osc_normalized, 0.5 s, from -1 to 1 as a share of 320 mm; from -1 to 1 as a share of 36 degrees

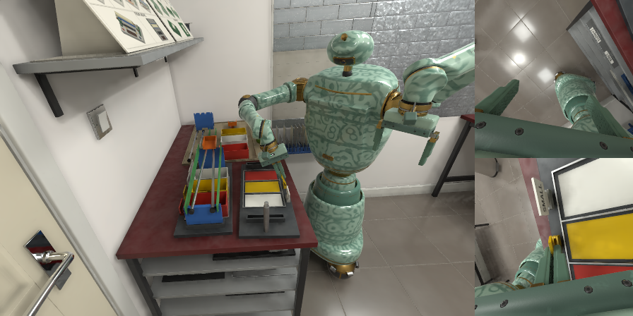R 510 8 68, -17 37 -91, 73 -58 -37, 3. L 384 331 249, 1 0 -100, 0 -100 0, 110. Base. Camera 1091 498 592, -52 -70 -50, -78 62 -6

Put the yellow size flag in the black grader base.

[-0.003, -0.003, -0.016, -0.093, -0.112, -0.013, 1.00, 0.000, 0.000, 0.000, 0.000, 0.000, 0.000, -1.00, 0.000, 0.000, 0.000]
